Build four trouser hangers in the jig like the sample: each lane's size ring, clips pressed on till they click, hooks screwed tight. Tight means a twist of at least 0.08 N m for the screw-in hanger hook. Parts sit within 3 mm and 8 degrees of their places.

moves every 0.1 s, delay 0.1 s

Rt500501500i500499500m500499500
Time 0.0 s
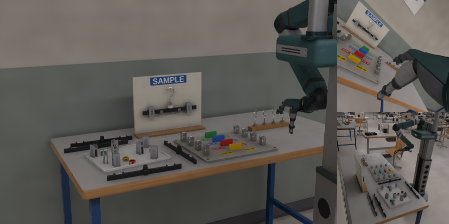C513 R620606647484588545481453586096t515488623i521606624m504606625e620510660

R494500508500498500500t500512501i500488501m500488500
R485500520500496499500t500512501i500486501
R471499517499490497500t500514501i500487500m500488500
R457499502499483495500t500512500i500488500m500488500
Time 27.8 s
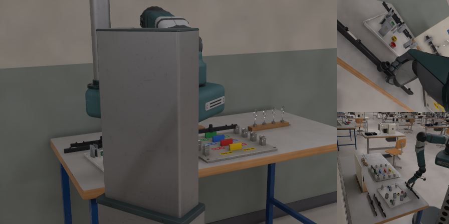C513 R486643616511599504463500593015t515531624i522561625m504560625e491504606

Rt500503500i500496500m500495500
Rt500503500i500496500m500495500
Rt500503500i500496500m500495500
Rt500503500i500495500m500495500
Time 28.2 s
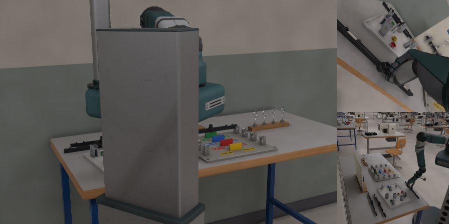C513 R486643616511599504463500593007t515534624i522556625m504555626e491504606

Rt500499500i500495500m500500499
Rt500501500m500498499
Rt500508498i499497498m500496498
Rt501515496i499494497m500494498
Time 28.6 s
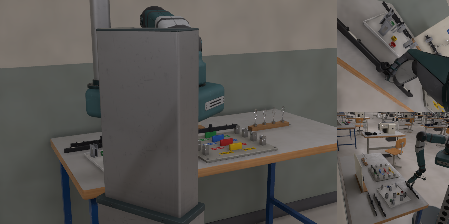C513 R486643616511599504463500593005t515533625i522553626m504553625e491504606

Rt502519493i499491495m501494497
R501494500t502517494i499491496
R501484500t501517494i499490496m501493497
R492476499500497500500i499489496
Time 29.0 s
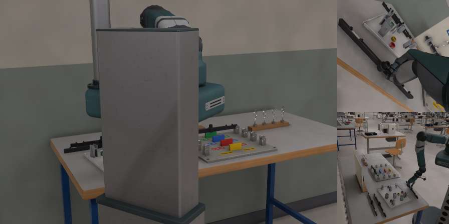C513 R487640616511599505463500593003t516536624i521554625m504553625e491501605

R478473496500493500500
R463477493500489500500
R451485492500485500500
R446491491500484500500
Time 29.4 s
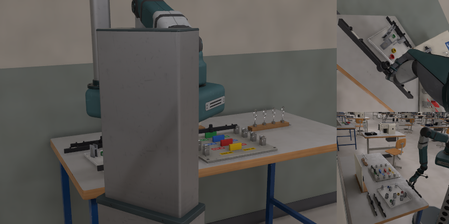C513 R472631614510599507449500586003t516536624i522554625m504553626e481491599

R444493490500484500500
R443492489500485500500
R443492489500485500500
R442492489500486500500
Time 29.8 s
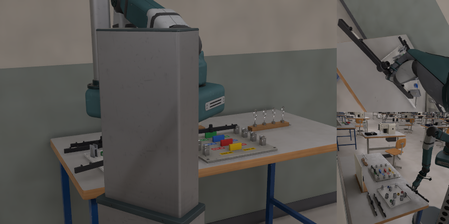C513 R449628611509599509430500572003t516536624i522554625m504553626e466487589

R442492489500487501500
R443492489500488501500
R443492489500488500500
R448493490500489500500
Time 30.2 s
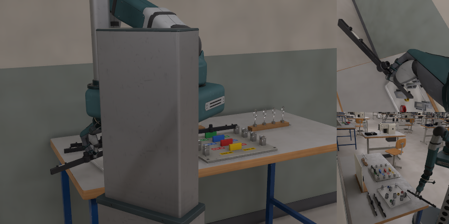C513 R424625607508599511418500557003t516536624i522554625m504553626e455485579

R458494491500492501500
R473496493500495501500
R488498496
hold
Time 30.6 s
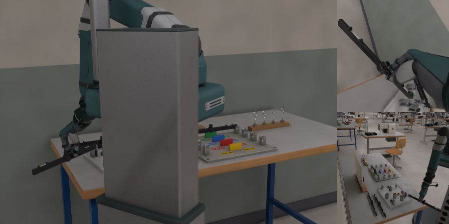C513 R412623605507599512413500550003t516536624i522554625m504553626e451485575

hold
hold
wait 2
B505500496
B513500489
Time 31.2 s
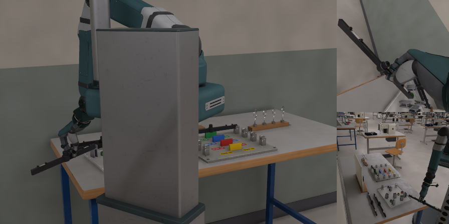C513 R412623605506599512414500550003t516536624i522554625m504553626e452485575

B522500482
B531499474
B540499467
B547499462
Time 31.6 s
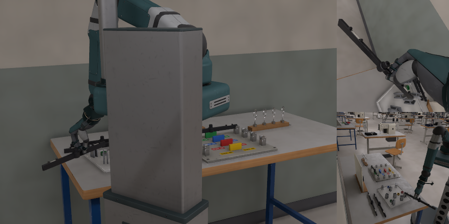C513 R425623620507599511417500556003t516536624i522554625m504553626e464485590

R501500501 B554498457
Ri499490496m500492496 B559497450
B563497448
B567497446
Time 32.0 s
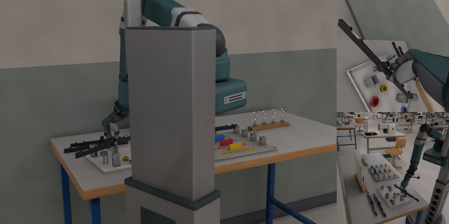C513 R455623649509599510426500567003t516536624i522554625m504553625e491485614

B569497444
R501499500 B569496443
B568496443
B566497446
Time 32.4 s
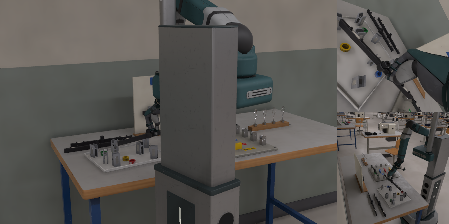C513 R498623679510599508438500579002t516536624i522554625m504553625e527485639

B563497450
B558497452
B552498457
B545498464
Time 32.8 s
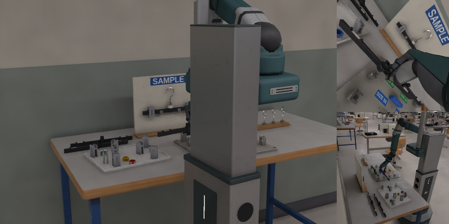C513 R540623699511599507451500587002t516536624i522554625m504553625e561485654

B538498469
R499500499 B530499476
B521499485
R498499499 B511499491
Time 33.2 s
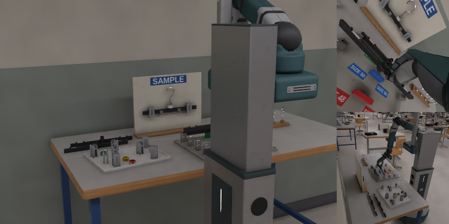C513 R565623707512599506459500591002t516536624i522554625m504553625e580485660

hold
hold
hold
hold
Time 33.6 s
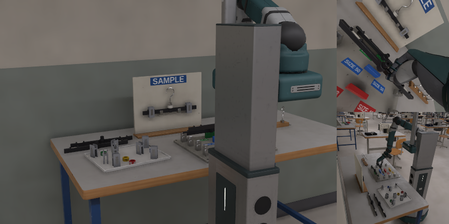C513 R567623708512599506459500591002t516536624i522554625m504553625e581485660

hold
hold
hold
B500500500
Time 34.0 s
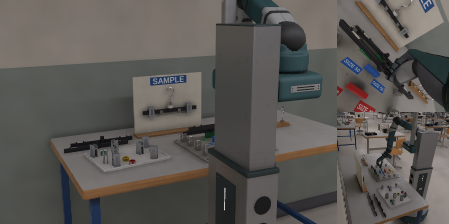C513 R567623708512599506460500591002t516536624i522554625m504553625e581485660

hold
hold
R498499502503494497500
R497500503506490494500
R497506502505493496500
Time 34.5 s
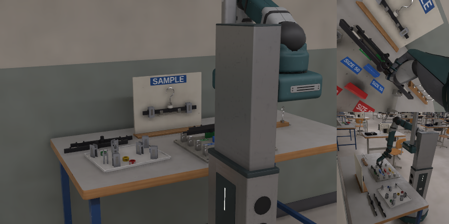C513 R567623709515598510454498589002t516536624i522554625m504553625e580485660

R499512500
R499513500
R499510500500500500500t500516495
R499508499500499500500
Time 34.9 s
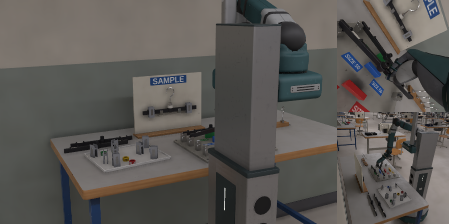C513 R566627709517598513451497587002t516536624i522554625m504553625e579490662

R498507499
R499507499
R500508499
R500509500
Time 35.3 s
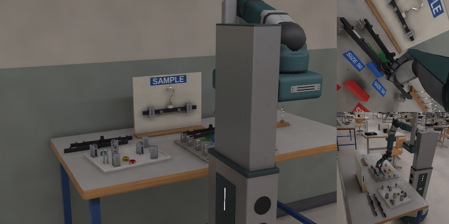C513 R566631709517598513450497587003t515535624i522554625m504552625e579493663

R500508500500500500500
R500505499
hold
hold
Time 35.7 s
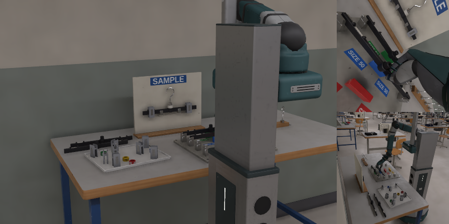C513 R566633709517598513450497587003t515535624i522553625m504552626e579495664

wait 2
Rt500508497i499495498m500496498
Rt501500500i500499500m500499500
Rt500498500i500502500m500502500
Rt500496500i500504500m500504500
Rt500491500i500512500m500513500
R501500500t500491500i500513500m500513500
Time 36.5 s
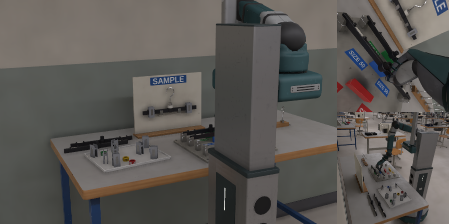C513 R566634709517598513450497587014t515530625i522559625m503558626e579496664

Rt500496500i500508500
Rm501503500
Rt500502500
hold
R500495500
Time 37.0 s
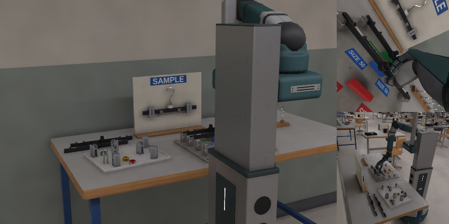C513 R566634709517598513450497587026t515526625i522567625m504567626e579496664

R500487500
R503479503500502501500
R509473509499506503500
R518475519498512505500
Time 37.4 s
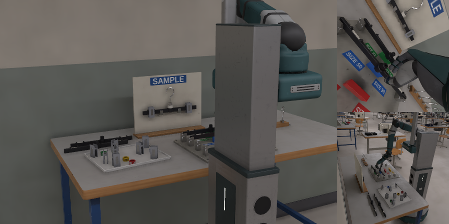C513 R567627710516598513452496588025t515527625i522567625m504567626e581488662

R529483530497518508500
R536489537497523511500
R538491538497524511500
R538491538498523511500
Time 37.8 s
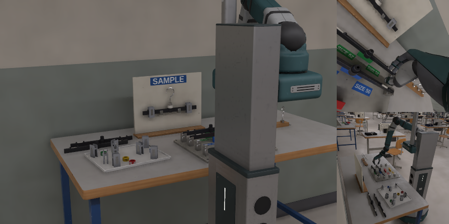C513 R579620723505600506480496598025t515527625i522567625m504567626e591486663

R538491538499522511500
R539491537499521511500
R539491536499521510500
R534492532500518509500
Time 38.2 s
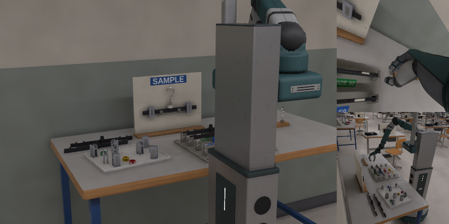C513 R595616739490599504514498599025t515527625i522567625m504567626e601489664

R528494526501515508500
R519496517501510505500
R509498507
hold
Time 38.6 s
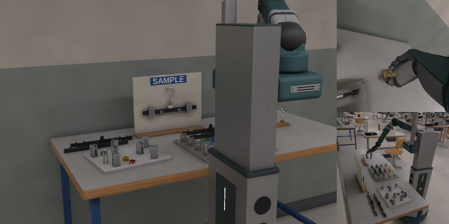C513 R604614749481598507533500595025t515527625i522567625m504567626e605492665

hold
R500500499500500500500
B497500502
R500500500 B489500506
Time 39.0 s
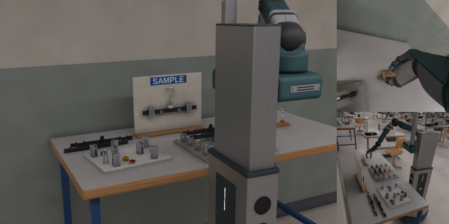C513 R605614749481598507533500595025t515527625i522567625m504567626e604492665

B478500511
B466500516
B456499521
R499499499 B448499526
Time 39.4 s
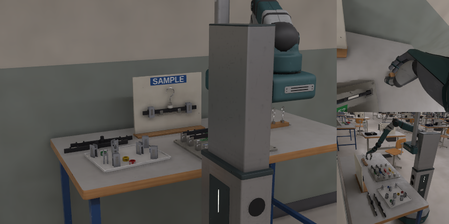C513 R587614745481598506529500596025t515527625i522567625m504567626e587492661

B441499529
B436498532
R499499499 B435498534
B436498532
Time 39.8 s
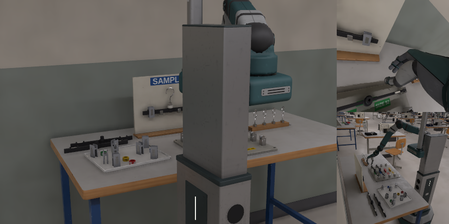C513 R547614734480598504519500598025t515527625i522567625m504567626e555492650

B439498530
B443499529
B450499525
B460499521
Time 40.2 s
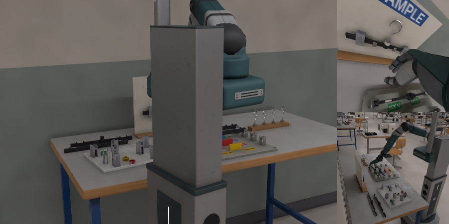C513 R510614720480598502511500599025t515527625i522567625m504567626e526492637

B470499516
R503501501 B482500509
B493500504
B503500510
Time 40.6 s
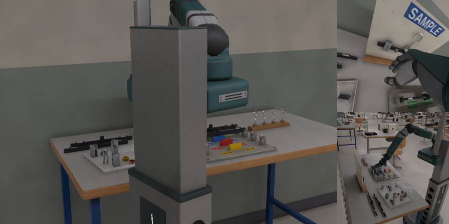C513 R494614712480598502507500600025t515527625i522567625m504567626e517492632

R500500500 B511500524
R498500500 B518500540
R498500500 B523501554
B527502565
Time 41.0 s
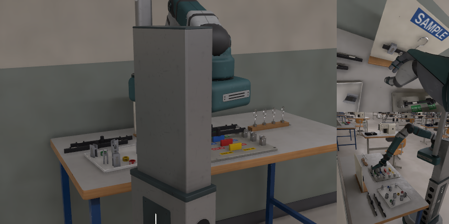C513 R485614713480598500499500600025t515527625i522567625m504567626e512492635

R500500500 B530502570
B531502570
R500500500 B531502570
B529502566
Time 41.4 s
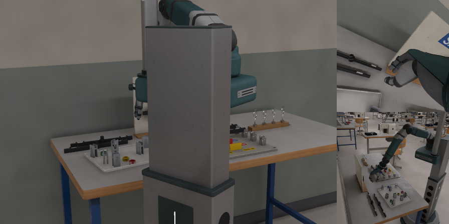C513 R460614711480598496478500597025t515527625i522567625m504567626e503492640

B525502559
B520501547
B515501532
R501499500 B508501517
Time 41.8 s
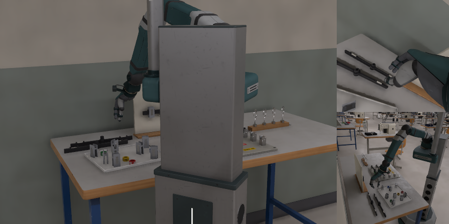C513 R441614705481598492462500592025t515527625i522567625m504567626e496492643

hold
R501499500
hold
hold
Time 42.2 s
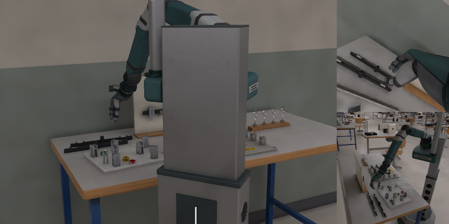C513 R439614704481598492460500592025t515527625i522567625m504567626e496492643

hold
R500500499
hold
hold
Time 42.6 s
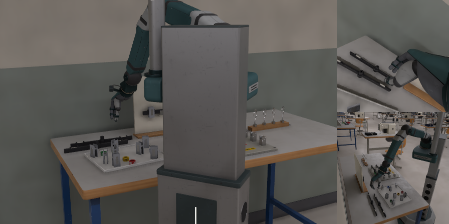C513 R439614704481598492460500592025t515527625i522567625m504567626e496492643

hold
R495512507
R489524514
R484533519
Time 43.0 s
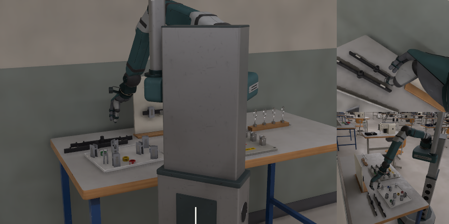C513 R437619707482598492460500592025t515527625i522567625m504567626e495498645

R483535520
R486530517
R490522512
R495511507
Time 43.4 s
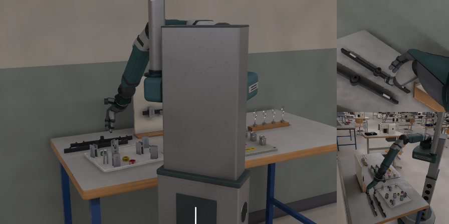C513 R431632715482598492460501592025t515527625i522567625m504567626e493517647

hold
hold
R501500500
hold
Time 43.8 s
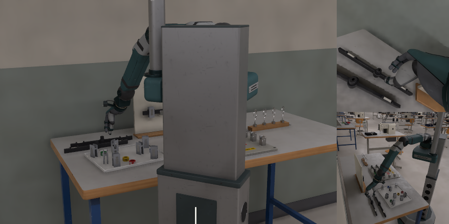C513 R431633715481598492460500592025t515527625i522567625m504567626e493518647

hold
hold
R500512500
R499524500
R499525500
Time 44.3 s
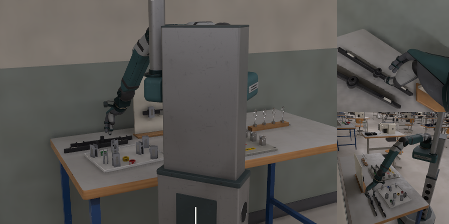C513 R431637715481598492460500592025t515527625i522567625m504567626e493524647

R500518501
R501509500
hold
hold
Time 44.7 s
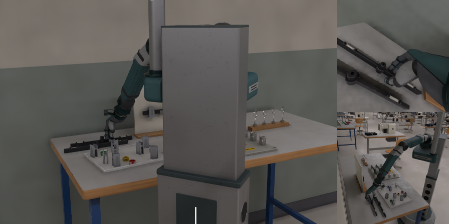C513 R430643716481598492460500592025t515527625i522567625m504567626e493529646

hold
Rt500506500i500495500m500494500
hold
Rt500505500i500495500m500494500
Rt500505500i500495500m500494500
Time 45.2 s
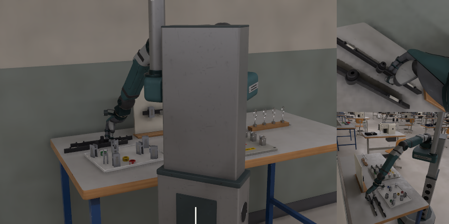C513 R430643715481598492460500592015t515532625i522563625m504562626e493529646

Rt500505500i500495500m500494500
Rt500505500i500494500m500494500
Rt500505500i500494500m500494499
Rt500500499i499494500m500499499
